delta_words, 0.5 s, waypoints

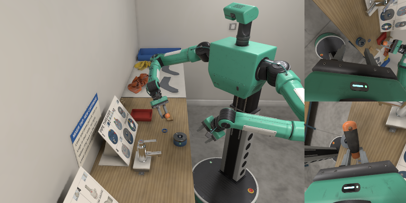R 48 853 1252, 33 85 -42, -91 17 -37, 27. L 236 767 933, -36 82 45, -51 -57 65, 61. Base. Camera 1899, -2 51 86, 100 4 0

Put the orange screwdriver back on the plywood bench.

R left 41 down 24 away 143 tipaway 15 cw 26 tipright 6 close 26 L right 1 down 1 near 3 tipaway 0 B500500500
